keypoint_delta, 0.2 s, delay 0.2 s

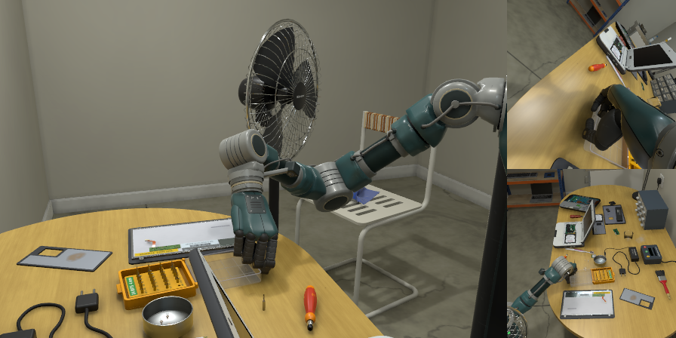R 4 412 737, -14 99 -4, 34 1 -94, 6, tips 18 31 106, 18 62 107, 6 43 74, -10 40 66, -22 39 59. Camera 413, 0 29 96, 100 0 0

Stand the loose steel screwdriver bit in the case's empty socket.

R505467491503501499501500498t500500500i500500500m500501500r500500499l500500500
